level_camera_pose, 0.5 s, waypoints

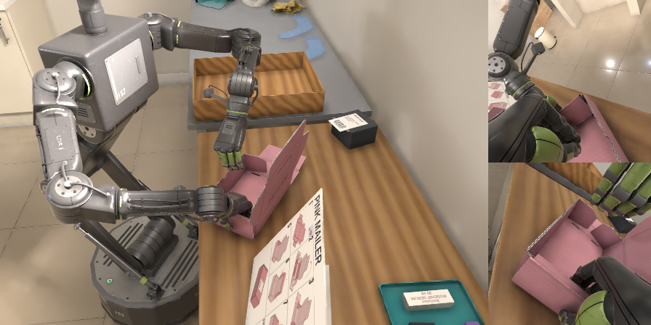R -59 827 770, 3 100 5, 46 -6 89, 20, tips 13 34 122, 20 68 125, 4 68 125, -13 66 121, -28 67 110. L -61 713 887, 11 99 2, 46 -7 89, 0, tips 15 -39 125, 21 -49 125, 4 -50 125, -12 -51 122, -28 -57 110. Base. Camera 1639, -2 62 78, 100 3 0
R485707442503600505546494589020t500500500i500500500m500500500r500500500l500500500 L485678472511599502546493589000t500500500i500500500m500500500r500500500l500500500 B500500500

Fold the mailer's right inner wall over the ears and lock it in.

R485706441508598516545482588005t502529487i500479493m500488495r501495499 Lt501494498i500501499m500500499r500499500l501504500
